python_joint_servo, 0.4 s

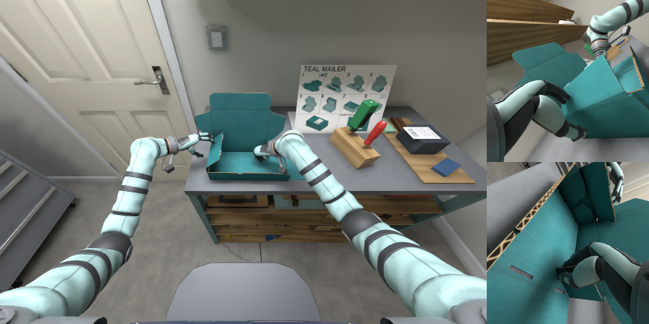R joints 40 19 -25 87 62 -77 -19, 561 -75 18, 33 -10 -94, 36 93 3, 0, tips 12 34 103, 18 43 105, 4 43 104. L joints 28 21 0 89 97 -72 -31, 554 144 87, 30 -51 -81, -47 66 -59, 59, tips 13 -3 105, 18 -75 105, 4 -75 105. Torso joints 282. Base. Head 0 46. Camera 112 1 545, 63 0 -77, 0 -100 0
right.servo_j([0.692, 0.338, -0.435, 1.510, 1.085, -1.351, -0.324])
right.gripper.move(0.000)
right.move_thumb(0.012, 0.034, 0.103)
right.move_index(0.018, 0.043, 0.105)
right.move_middle(0.004, 0.043, 0.104)
left.servo_j([0.496, 0.361, 0.004, 1.549, 1.694, -1.261, -0.533])
left.gripper.move(0.059)
left.move_thumb(0.013, -0.003, 0.105)
left.move_index(0.018, -0.075, 0.105)
left.move_middle(0.004, -0.075, 0.105)
torso.move(0.282)
base.move(0.000, 0.000, 0.000)
head.move(0.001, 0.803)

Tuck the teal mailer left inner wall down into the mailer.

right.servo_j([0.691, 0.332, -0.440, 1.470, 1.081, -1.326, -0.356])
right.move_thumb(0.019, 0.069, 0.081)
right.move_index(0.015, 0.019, 0.089)
right.move_middle(0.004, 0.032, 0.098)
left.servo_j([0.549, 0.313, -0.054, 1.473, 1.587, -1.223, -0.565])
left.gripper.move(0.060)
left.move_index(0.018, -0.076, 0.105)
torso.move(0.281)
head.move(0.003, 0.803)
